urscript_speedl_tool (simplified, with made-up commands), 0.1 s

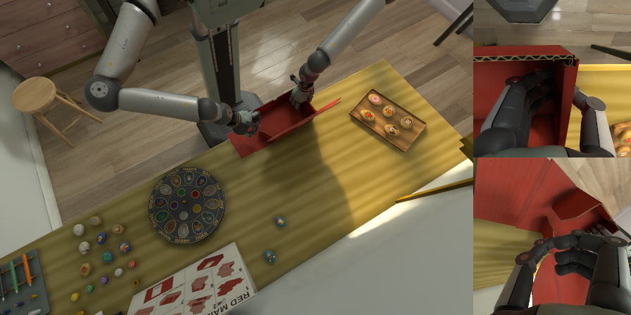R 43 878 441, 52 84 17, 26 -35 90, 0, tips 0 0 145, 23 11 108, 0 11 108, -23 11 109. L 263 959 603, 7 100 2, 90 -7 43, 4, tips 0 19 145, 23 -4 144, 0 -2 144, -23 0 144. Base. Camera 976, -3 94 34, 100 4 0

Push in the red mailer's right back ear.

right: speedl(in_tool([-0.013, -0.063, 0.126, -0.06, 0.06, -0.67]), a=5)
right: rq_move(255)
right: set_thumb([0.000, 0.000, 0.000])
right: set_index([0.000, 0.000, 0.000])
right: set_middle([0.000, 0.000, 0.000])
right: set_ring([0.000, 0.000, 0.000])
left: speedl(in_tool([0.000, 0.000, 0.000, 0.00, 0.00, 0.00]), a=5)
left: rq_move(255)
left: set_thumb([0.000, 0.000, 0.000])
left: set_index([0.000, 0.000, 0.000])
left: set_middle([0.000, 0.000, 0.000])
left: set_ring([0.000, 0.000, 0.000])
set_base([0.000, 0.000, 0.00])
